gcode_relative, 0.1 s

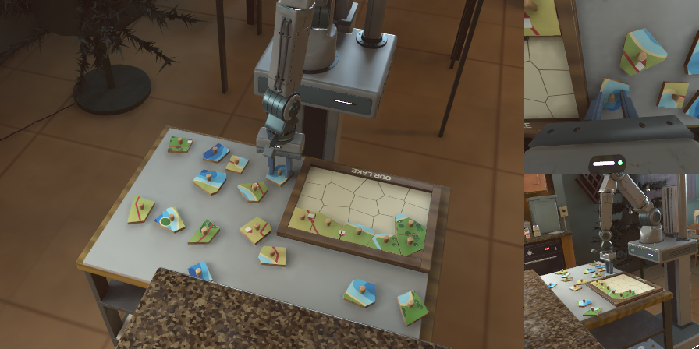R 403 23 816, 0 0 -100, 8 -100 0, 30. Base. Camera 1381 305 1864, -66 -22 -72, -32 95 0

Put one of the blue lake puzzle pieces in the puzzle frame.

G91 G1 X0.0 Y0.0 Z0.3 A0.0 B0.0 C0.0 S0.2
